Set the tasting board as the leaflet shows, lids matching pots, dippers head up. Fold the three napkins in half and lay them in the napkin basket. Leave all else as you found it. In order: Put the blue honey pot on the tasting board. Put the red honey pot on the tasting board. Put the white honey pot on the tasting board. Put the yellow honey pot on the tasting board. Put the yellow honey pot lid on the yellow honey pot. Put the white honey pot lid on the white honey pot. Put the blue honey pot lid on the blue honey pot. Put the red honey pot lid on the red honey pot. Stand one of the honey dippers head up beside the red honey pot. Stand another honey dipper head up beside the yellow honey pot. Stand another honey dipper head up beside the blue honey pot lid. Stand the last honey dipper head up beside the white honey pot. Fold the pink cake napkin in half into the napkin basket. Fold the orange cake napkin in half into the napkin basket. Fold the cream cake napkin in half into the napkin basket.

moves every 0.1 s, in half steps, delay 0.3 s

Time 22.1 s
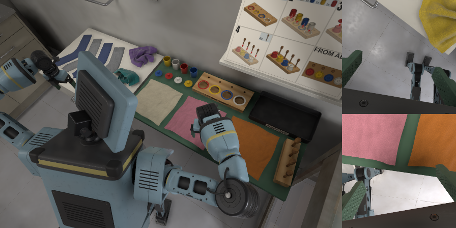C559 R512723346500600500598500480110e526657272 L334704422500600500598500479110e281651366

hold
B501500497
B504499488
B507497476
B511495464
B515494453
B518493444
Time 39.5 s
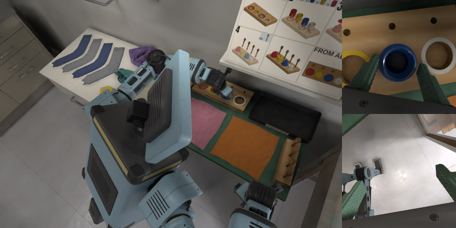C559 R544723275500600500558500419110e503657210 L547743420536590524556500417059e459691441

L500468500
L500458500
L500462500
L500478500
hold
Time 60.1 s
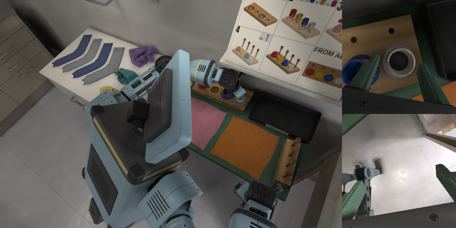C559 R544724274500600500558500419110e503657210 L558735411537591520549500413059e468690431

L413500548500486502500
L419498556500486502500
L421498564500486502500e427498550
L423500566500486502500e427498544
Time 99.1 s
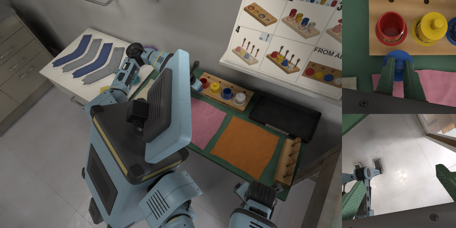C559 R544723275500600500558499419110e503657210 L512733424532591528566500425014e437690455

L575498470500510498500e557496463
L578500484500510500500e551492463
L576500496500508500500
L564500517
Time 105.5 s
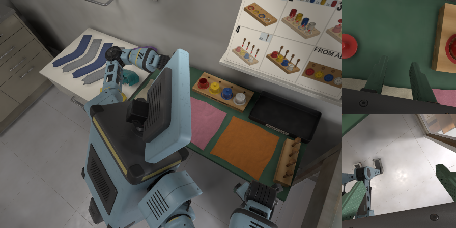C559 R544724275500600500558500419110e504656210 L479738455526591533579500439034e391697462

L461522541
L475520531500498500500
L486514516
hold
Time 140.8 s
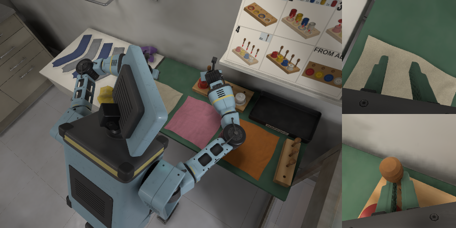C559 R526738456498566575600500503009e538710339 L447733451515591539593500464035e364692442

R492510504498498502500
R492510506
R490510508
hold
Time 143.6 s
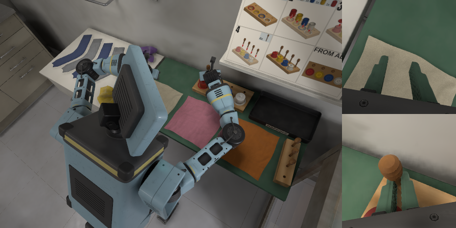C559 R526738457500565576600500501008e538710340 L447733451515591539593500464035e364692442

R500512498
hold
hold
hold
hold
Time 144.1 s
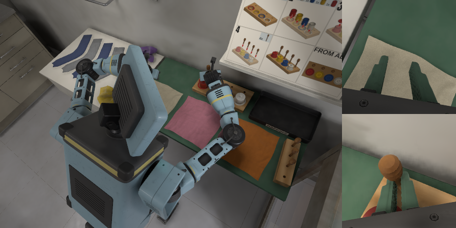C559 R526738457499565576600500501008e537710340 L447733451515591539593500464035e364692442

R498512498
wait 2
R500512500
R500512502
hold
R502510502
R504512502
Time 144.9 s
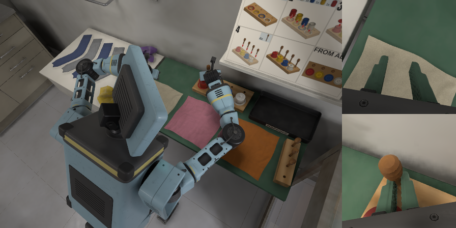C559 R526738457499566575600500501008e537710340 L447733451515591539593500464035e364692442

R504510504
R506510504
R508510502
R510512500500502498500
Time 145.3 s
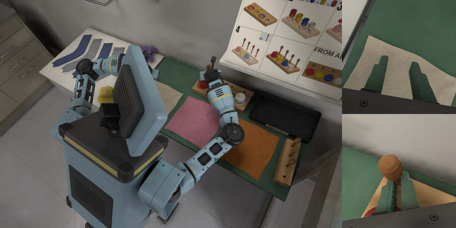C559 R526738457499566575600501501008e537710341 L447733451515591539593500464035e364692442

hold
R510512498
R512512496
hold
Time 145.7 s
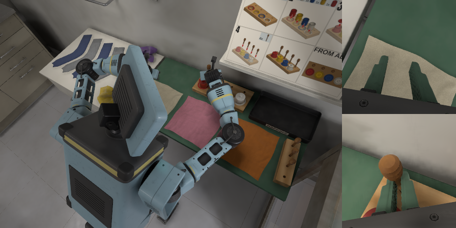C559 R526738457499566575600501501008e537710340 L447733451515591539593500464035e364692442

R512512494
R510512492
hold
R508512492
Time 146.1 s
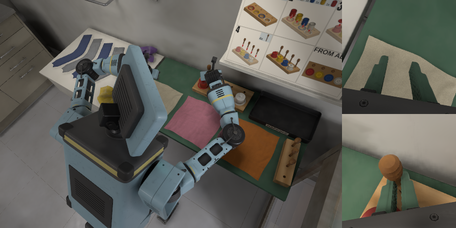C559 R526738457499565576600501501008e537711340 L447733451515591539593500464035e364692442

R510512494494502498497
R510512496
R508512500496500498497
hold
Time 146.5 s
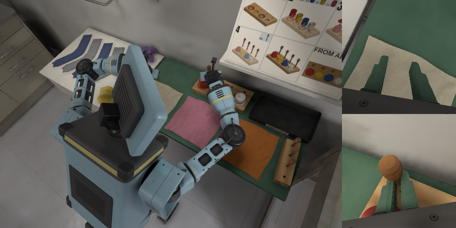C559 R526738456499565576600501501008e538711339 L447733451515591539593500464035e364692442

R506512500496500498500
hold
hold
R506512500498504498500
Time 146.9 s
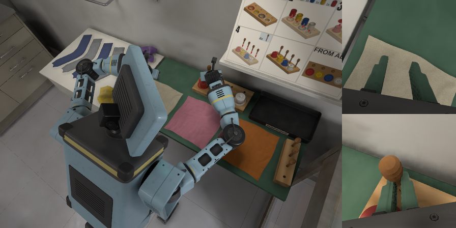C559 R526738456498565576600501501008e537711340 L447733451515591539593500464035e364692442

R504510498
R504512500496498498500
R504512500496492500500
R502512498
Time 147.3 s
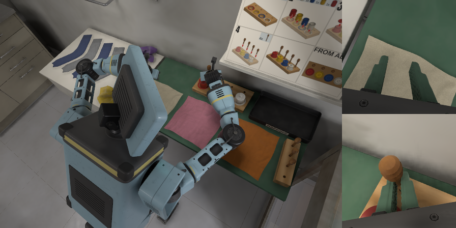C559 R526738456500565576600500500008e537711340 L447733451515591539593500464035e364692442

R502510498498502498500
R504512500498508498500
hold
R502510500498500500500
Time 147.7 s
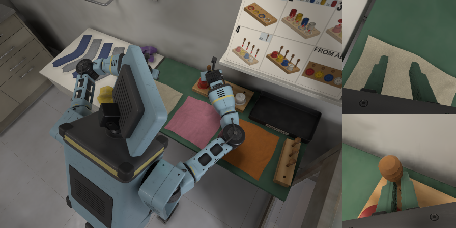C559 R526738456498565576600500503008e537711340 L447733451515591539593500464035e364692442

R502510500496496500500
R504512500496494500500
R504512498498500500500
R504510498498506500500
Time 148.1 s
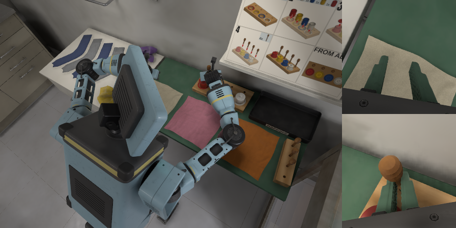C559 R526738456498566575600500502008e537711340 L447733451515591539593500464035e364692442

R502510498498508500500
R502512498496502500500
R502512496496496500500
R500512496496494500500
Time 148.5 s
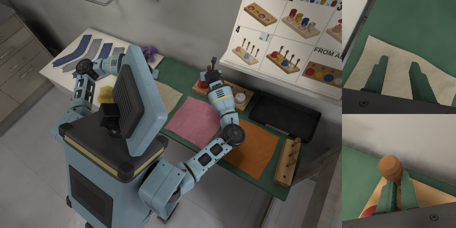C559 R526738456499565576600500501008e537711340 L447733451515591539593500464035e364692442

R500512498
R500512498496502500500
hold
R500512498496502500500
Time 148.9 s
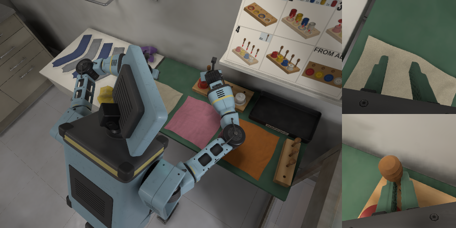C559 R526738456497565576600500503008e537711339 L447733451515591539593500464035e364692442

hold
hold
R502510498
R502508498496500500532
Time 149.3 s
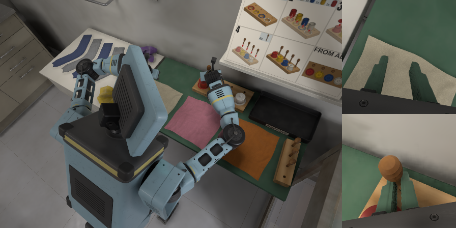C559 R526738456499565576600500502008e537711340 L447733451515591539593500464035e364692442

hold
R500500500
hold
R500496500
R500492492
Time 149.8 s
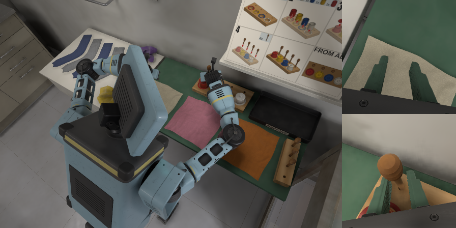C559 R526740456499566575600500502039e537711340 L447733451515591539593500464035e364692442

R502484482
R503470468
R501458458
R501456456
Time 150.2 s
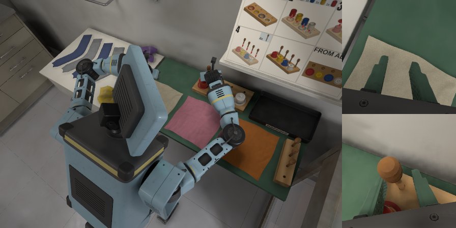C559 R526738455499567575600500502040e539710338 L447733451515591539593500464035e364692442

R501464462
R502478478
hold
R500500500
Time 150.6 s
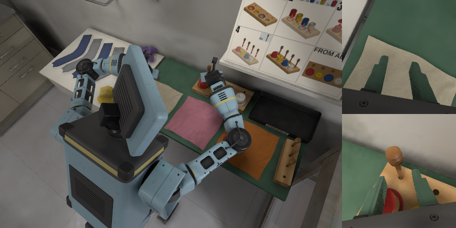C559 R526730446499567575600499502040e544707331 L447733451515591539593500464035e364692442

hold
hold
hold
hold
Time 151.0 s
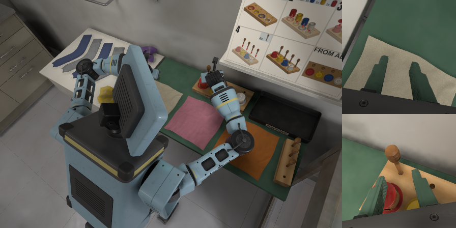C559 R526728445499567575600500502040e544707331 L447733451515591539593500464035e364692442

hold
hold
hold
hold
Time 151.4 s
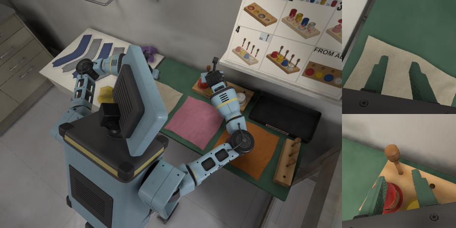C559 R526728445499567575600500502040e544707331 L447733451515591539593500464035e364692442

hold
R502498480500502502500
R501496454500506502497
R505494430500510500500e529492443
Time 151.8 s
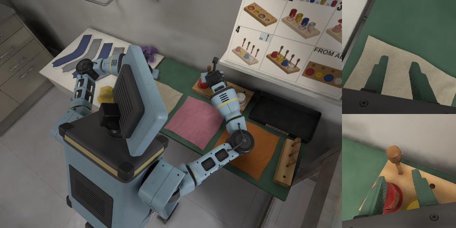C559 R526728445499567575600500502040e544707331 L447733451515591539593500464035e364692442

R504494416500510500500
R510494410500512500500
R518498410500514500500
R530500413500516500500
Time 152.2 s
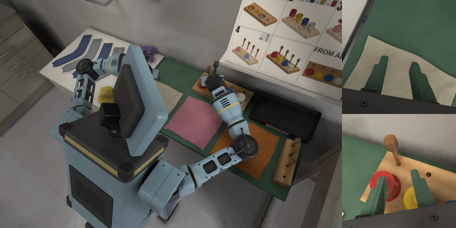C559 R527727433502567575600500497037e549706319 L447733451515591539593500464035e364692442

R540502415498516502496
R544504415498516502500
R544504415500516500500e508490414
R542504415500518500500e504488412
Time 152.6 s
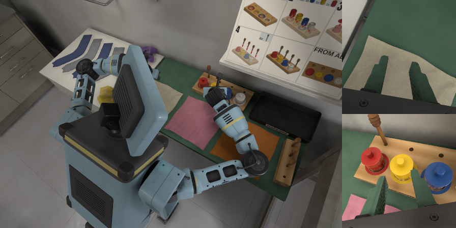C559 R531727414510566574599500486037e554707302 L447733451515591539593500464035e364692442

R542502415500518500500e498488414
R542504415498516500500e494488410
R544504415498516500500
R544504413500518500497
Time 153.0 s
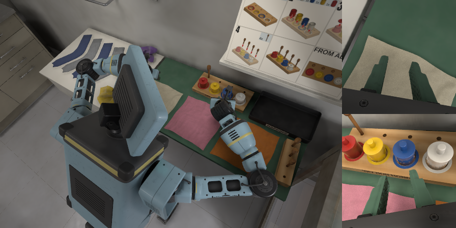C559 R541727396520566572596501473033e555705283 L447733451515591539593500464035e364692442

R542504413500518500500
R540504413500518500500
R538504413500520500500
R534504411500520500500
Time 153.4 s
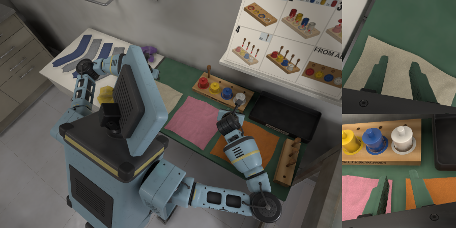C559 R550728377529567569592500461030e551702263 L447733451515591539593500464035e364692442

R532506409500520500500
R530506407500520500500
R530508407498520500500
R530508409498520500500e441478431
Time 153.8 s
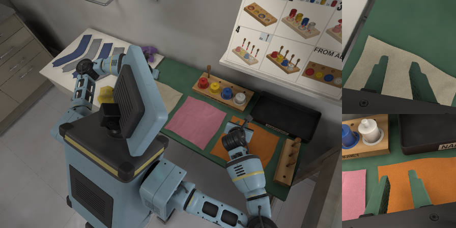C559 R557729358538566564586501448030e542697244 L447733451515591539593500464035e364692442

R530506409500520500500e435482433
R532506407500520500500
R532508407498520502500
R542508417500520500500
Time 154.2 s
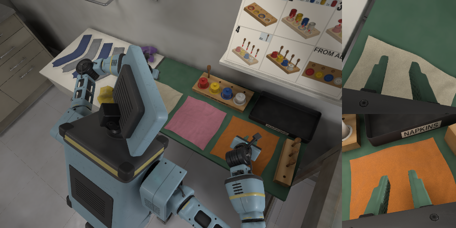C559 R564731338547567557577500436030e529692229 L447733451515591539593500464035e364692442

R555512429500518500500e461492475
R567514439498516500500e480498486
R575514448500514500500e494498496
R571516467500510500500e510498508
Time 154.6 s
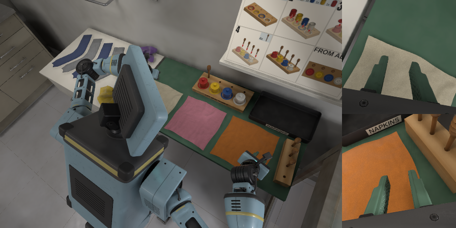C559 R572732320555567550567501425030e516688220 L447733451515591539593500464035e364692442

R560516483500508500500e520504514
R544514503e528510519
R532510513
R516506512
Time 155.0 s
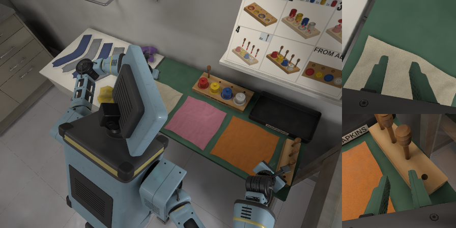C559 R587735310559567545560501420030e518688220 L447733451515591539593500464035e364692442

hold
R500500500
hold
hold
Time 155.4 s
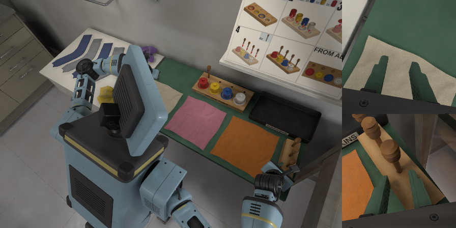C559 R593737312560567544559501419030e521689223 L447733451515591539593500464035e364692442

R510506508
R518510514
R524512518
R522508516
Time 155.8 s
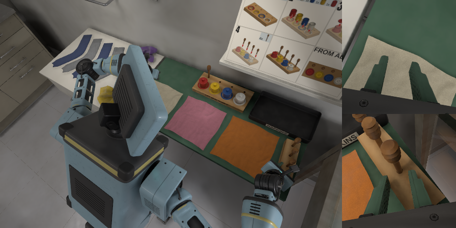C559 R593738312560567544559501419030e522689223 L447733451515591539593500464035e364692442

R514504510
hold
hold
R498500500500500500492
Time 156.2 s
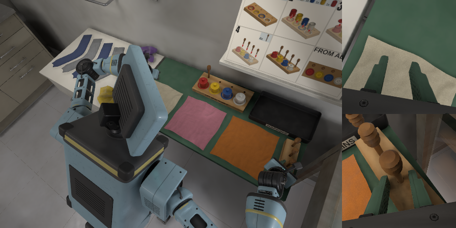C559 R598739315560567544559501419030e526690226 L447733451515591539593500464035e364692442

hold
R500500500500500500492
hold
R500500500500500500493
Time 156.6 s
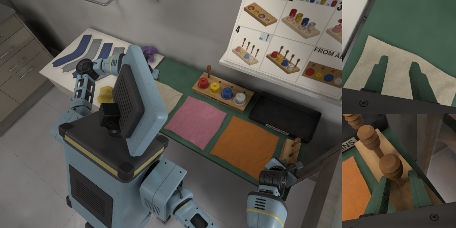C559 R598740316560567544559501419022e526690226 L447733451515591539593500464035e364692442

hold
R500500500500500500496
hold
R500500500500500500497
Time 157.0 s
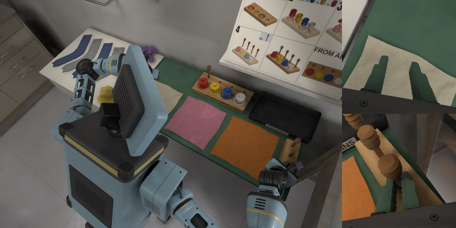C559 R598740315560567544559501419009e526690226 L447733451515591539593500464035e364692442

R500500500500500500497
R500500500500500500497
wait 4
R500486500
R500468500
R500448500
R496440502
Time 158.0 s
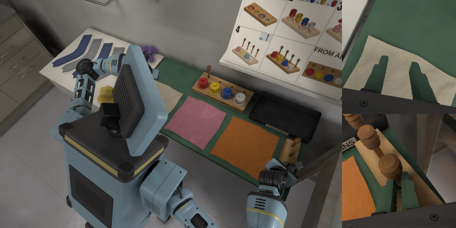C559 R598739315560567544559501419009e526690226 L447733451515591539593500464035e364692442

R482448510500496500500e496504496
R466462523500492500500
R459474535500488500500
R457486547498484500500
